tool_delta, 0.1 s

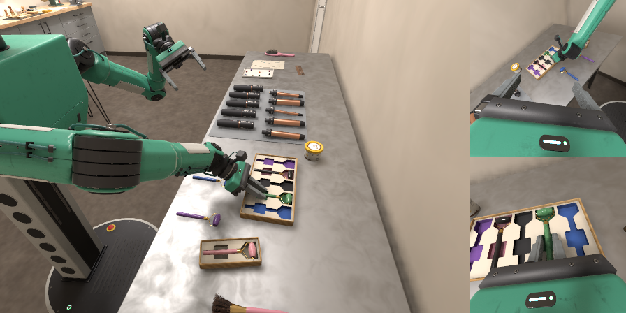R 73 604 563, 79 59 -18, -22 0 -98, 20. L -166 328 855, 59 51 -63, -81 40 -43, 110. Camera 630, -2 63 78, 100 2 0

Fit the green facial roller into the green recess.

R506500496500500500506 L500500500500500500500
